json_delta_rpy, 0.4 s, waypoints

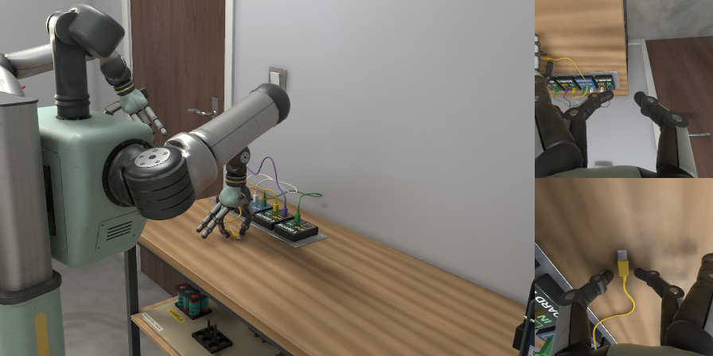R 553 11 797, -1 0 -100, -90 44 1, 29, tips 0 -24 144, 23 102 129, 0 23 146, -23 103 129. L 528 360 1039, 41 -15 -90, 34 94 0, 29, tips 0 24 145, 23 -102 129, 0 -23 146, -23 -99 132. Base. Camera -530 -946 1427, 75 59 -30, 62 -78 4

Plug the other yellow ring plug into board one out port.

{"right": {"position": {"x": -2.4, "y": -3.4, "z": -2.1}, "rotation": {"roll": 0.2, "pitch": 0.5, "yaw": -0.7}, "grip": 0.17, "thumb": {"thumb_x": 0.0, "thumb_y": 3.6, "thumb_z": 0.2}, "index": {"index_x": 0.0, "index_y": 0.1, "index_z": -0.2}, "middle": {"middle_x": 0.0, "middle_y": -5.0, "middle_z": 0.1}, "ring": {"ring_x": 0.0, "ring_y": 0.1, "ring_z": 0.1}}, "left": {"position": {"x": 1.2, "y": 0.3, "z": -0.6}, "grip": 0.24, "thumb": {"thumb_x": 0.0, "thumb_y": -0.3, "thumb_z": 0.1}, "index": {"index_x": 0.0, "index_y": 0.9, "index_z": 0.5}, "middle": {"middle_x": 0.0, "middle_y": 0.3, "middle_z": 0.2}, "ring": {"ring_x": 0.0, "ring_y": -3.9, "ring_z": -3.9}}, "base": {"forward": -0.1, "left": 0.1, "turn_left": 0.0}}
